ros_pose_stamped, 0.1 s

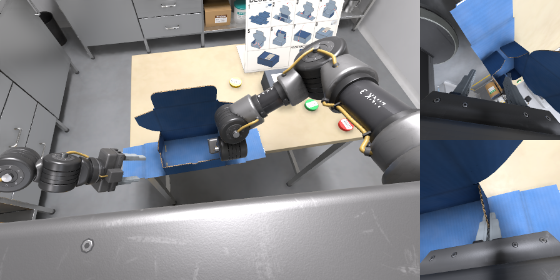R 453 -81 879, 51 4 -86, 7 -100 0, 3. L 346 197 964, 25 -60 -76, 73 -40 56, 62. Base. Head -6 63. Camera 112 -5 1579, 45 -4 -89, -10 -100 0
right_pose: {position: {x: 0.4534, y: -0.0811, z: 0.8792}, orientation: {x: -0.964, y: -0.033, z: -0.263, w: 0.011}}
right_gripper: {position: 0.0026}
left_pose: {position: {x: 0.3458, y: 0.1969, z: 0.9636}, orientation: {x: 0.836, y: 0.424, z: -0.027, w: 0.346}}
left_gripper: {position: 0.0618}
base: {forward: 0.0000, left: 0.0000, turn_left: 0.000}
head: {pan: -0.098, tilt: 1.101}

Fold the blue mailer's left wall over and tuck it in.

right_pose: {position: {x: 0.4546, y: -0.0815, z: 0.8760}, orientation: {x: -0.963, y: -0.032, z: -0.269, w: 0.011}}
right_gripper: {position: 0.0000}
left_pose: {position: {x: 0.3341, y: 0.2446, z: 0.9475}, orientation: {x: 0.873, y: 0.283, z: 0.082, w: 0.389}}
